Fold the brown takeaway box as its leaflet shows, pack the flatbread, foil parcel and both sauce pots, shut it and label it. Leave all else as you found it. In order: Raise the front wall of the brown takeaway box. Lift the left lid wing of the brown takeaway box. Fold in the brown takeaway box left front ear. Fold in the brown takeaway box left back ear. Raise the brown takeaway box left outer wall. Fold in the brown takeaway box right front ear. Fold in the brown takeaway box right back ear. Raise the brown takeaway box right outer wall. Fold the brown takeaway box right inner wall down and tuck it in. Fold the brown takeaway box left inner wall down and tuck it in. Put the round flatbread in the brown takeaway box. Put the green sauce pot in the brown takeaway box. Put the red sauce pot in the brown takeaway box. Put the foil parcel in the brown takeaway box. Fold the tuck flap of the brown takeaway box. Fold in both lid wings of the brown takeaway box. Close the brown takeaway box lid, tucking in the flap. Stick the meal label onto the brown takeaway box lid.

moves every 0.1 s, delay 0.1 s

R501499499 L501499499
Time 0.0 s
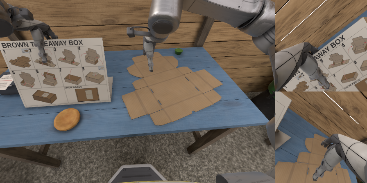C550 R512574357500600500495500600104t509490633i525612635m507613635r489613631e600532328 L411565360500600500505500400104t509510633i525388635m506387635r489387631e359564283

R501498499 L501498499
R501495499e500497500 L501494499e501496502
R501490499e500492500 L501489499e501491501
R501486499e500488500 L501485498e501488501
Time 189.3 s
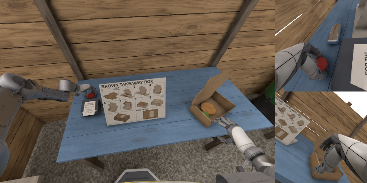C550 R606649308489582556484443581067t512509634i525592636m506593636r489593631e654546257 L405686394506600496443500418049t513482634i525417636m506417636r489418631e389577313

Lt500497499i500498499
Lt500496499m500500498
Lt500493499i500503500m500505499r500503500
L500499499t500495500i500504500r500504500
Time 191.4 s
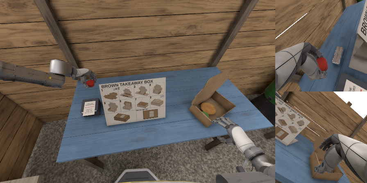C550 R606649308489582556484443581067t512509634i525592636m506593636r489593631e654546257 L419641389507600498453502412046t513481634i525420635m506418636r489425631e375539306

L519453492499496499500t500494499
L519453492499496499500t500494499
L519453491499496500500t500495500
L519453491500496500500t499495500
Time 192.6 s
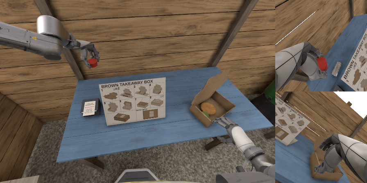C550 R606649309489582556484443581067t512509634i525592636m506593636r489593631e654546257 L439594381508600498467501406046t513481634i525420635m506418636r489425631e379503295

Lt499494499
Lt499494499
Lt499494499 B500496498
L499499498t499495499 B500488495
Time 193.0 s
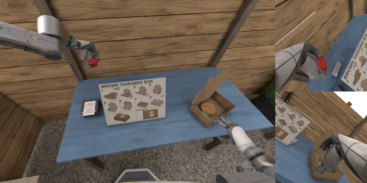C550 R606649309489582556484443581067t512509634i525592636m506593636r489593631e654546257 L439594381508600498467500406046t513481634i525420635m506418636r489425631e379503295

Lt499495499 B501479492
Lt499495499 B501470489
Lt499495500 B501462486
Lt499495500 B501455483
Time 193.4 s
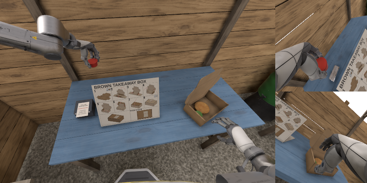C550 R606648309490582556484443581067t512509634i525592636m506593636r489593631e653546258 L440594381508600498467501406046t513481634i525420635m506418636r489425631e378503294

Lt499494500 B501450480
Lt499494499 B501445479
Lt499494499 B501440477
Lt499494499 B500437476
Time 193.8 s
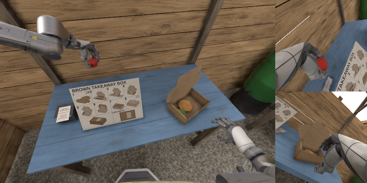C550 R606648308489582556484443581067t512509634i525592636m506593636r489593631e651546258 L439594381508600498467501406046t513481634i525420635m506418636r489425631e375503294

Lt499495499 B500436475
Lt499495499 B501435475
Lt499495499 B501435475
Lt499495500 B501438476
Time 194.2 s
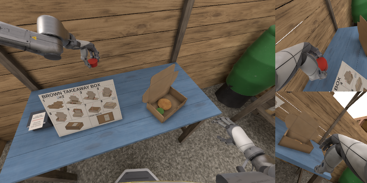C550 R606649308489582556484443581067t512509634i525592636m506593636r489593631e649546258 L439594381508600498467500406046t513481634i525420635m506418636r489425631e374503294

Lt499495500 B501441477
Lt499494500 B500445478
Lt499494499 B500451481
Lt499494499 B501457483
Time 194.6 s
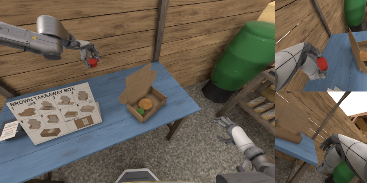C550 R605649308489582556484443581067t512509634i525592636m506593636r489593631e650546258 L439594381507600498467500406046t513481634i525420635m506418636r489425631e375502294

Lt499495499 B501463486
Lt499495499 B501471489
Lt499495499 B501480492
Lt499495500 B500489495
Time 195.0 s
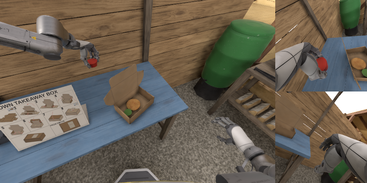C550 R605649309489582556484443581067t512509634i525592636m506593636r489593631e651546257 L438594381507600498467500406046t513481634i525420635m506418636r489425631e376503294

Lt499495500
L497499498501500499500t499495500
Lt499494499
L500499499t499494499
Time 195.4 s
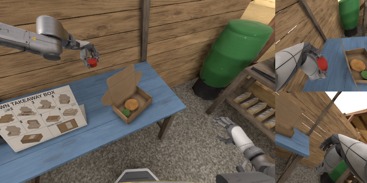C550 R605648309489582556484443581067t512509634i525592636m506593636r489593631e654546257 L439594381508600498467501406046t513481634i525420635m506418636r489425631e378503295

Lt499494499
Lt499495499
Lt499495499
Lt499495500
